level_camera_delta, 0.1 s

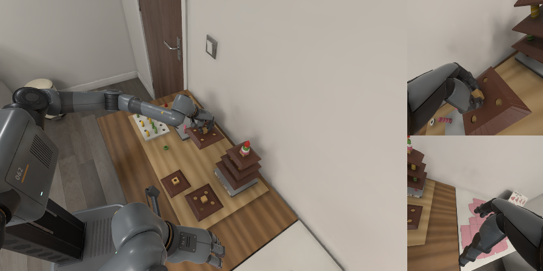R 7 571 104, 0 100 -1, 100 0 -6, 96, tips 17 -13 122, 29 106 123, 6 107 125, -18 107 121. L 45 734 646, 2 100 1, -86 2 -52, 18, tips 17 -29 124, 25 -64 125, 6 -63 125, -13 -42 57. Base. Camera 1664, 4 77 64, 100 -5 0

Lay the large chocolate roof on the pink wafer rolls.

R499499500500500500500 L473486535500500500485t501492497i500504499m500504499r500499499
